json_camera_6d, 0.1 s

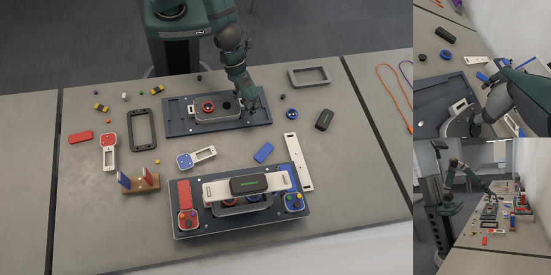R 126 -115 855, -5 41 91, 56 77 -32, 46, tips 15 5 124, 15 89 125, 6 44 74. Base. Camera 826, 3 -39 -92
{"arm": {"position": [0.126, -0.115, 0.855], "rotation": [0.828, -0.494, 0.266, 0.559, 0.766, -0.319], "gripper": 0.046, "thumb": [0.015, 0.005, 0.124], "index": [0.015, 0.089, 0.125], "middle": [0.006, 0.044, 0.074]}, "base": [0.000, 0.000, 0.000]}

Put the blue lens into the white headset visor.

{"arm": {"position": [0.193, -0.113, 0.867], "rotation": [0.769, -0.570, 0.289, 0.638, 0.709, -0.300], "gripper": 0.046, "thumb": [0.015, 0.005, 0.124], "index": [0.015, 0.090, 0.125], "middle": [0.006, 0.044, 0.073]}, "base": [0.000, 0.000, 0.000]}
